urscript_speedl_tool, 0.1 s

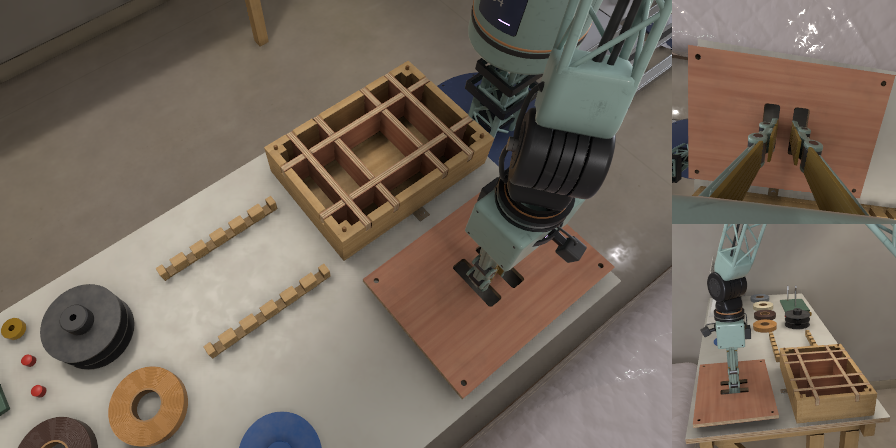R 218 798 313, 0 100 0, -80 0 -60, 23. Camera 1659, -4 89 45, 100 4 0

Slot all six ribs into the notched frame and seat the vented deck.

speedl(in_tool([-0.001, 0.000, -0.076, 0.00, 0.00, 0.00]), a=5)
rq_move(255)
